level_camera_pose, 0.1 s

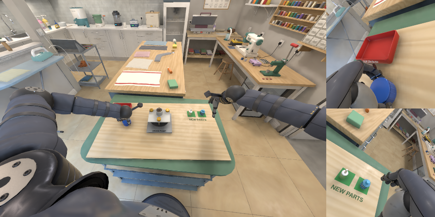R 300 479 467, 1 100 0, 14 0 99, 96, tips 15 -12 123, 21 106 124, 4 106 125, -13 107 122, -28 104 102. L -256 614 469, 0 100 0, 66 0 -75, 47, tips 16 -16 124, 24 -77 125, 6 -78 125, -10 -43 56, -22 -42 51. Base. Head 22 46. Camera 647, 0 72 70, 100 0 0
R575620367501600500514500599096t500500500i500500500m500500500r500500500l500500500 L436654367500600500566500425047t500500500i500500500m500500500r500500500l500500500 B500500500 E500500

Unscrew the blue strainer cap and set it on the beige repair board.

L436654367500600500565500424033t501500500i500501500m500501500
